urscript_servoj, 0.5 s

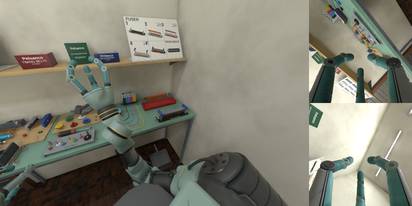R joints 32 -7 -16 136 -17 -34 10, 486 -123 495, 64 1 77, -76 18 63, 40, tips 0 -28 146, 24 14 146, -24 14 146. L joints 32 50 -35 139 46 -72 50, 520 170 181, 84 -41 -34, -22 33 -92, 40, tips 0 28 147, 24 -14 147, -24 -14 147. Torso joints 338. Base. Head -42 33. Camera 88 -58 573, 62 -57 -54, -67 -74 0
servoj([0.5536, -0.1164, -0.2780, 2.3727, -0.2984, -0.5972, 0.1696]) # right
rq_move(184) # right
set_thumb([0.000, -0.028, 0.146]) # right
set_index([0.024, 0.014, 0.146]) # right
set_middle([-0.024, 0.014, 0.146]) # right
servoj([0.5669, 0.8719, -0.6054, 2.4203, 0.8051, -1.2634, 0.8671]) # left
rq_move(184) # left
set_thumb([0.000, 0.028, 0.147]) # left
set_index([0.024, -0.014, 0.147]) # left
set_middle([-0.024, -0.014, 0.147]) # left
set_torso([0.338])
set_base([0.000, 0.000, 0.0000])
set_head([-0.7403, 0.5739])

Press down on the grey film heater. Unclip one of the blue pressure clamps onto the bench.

servoj([0.5535, -0.1154, -0.2764, 2.3710, -0.2980, -0.5956, 0.1705]) # right
servoj([0.5685, 0.8700, -0.6068, 2.4184, 0.8055, -1.2644, 0.8666]) # left
set_thumb([0.000, 0.029, 0.146]) # left
set_base([0.039, -0.005, -0.1559])
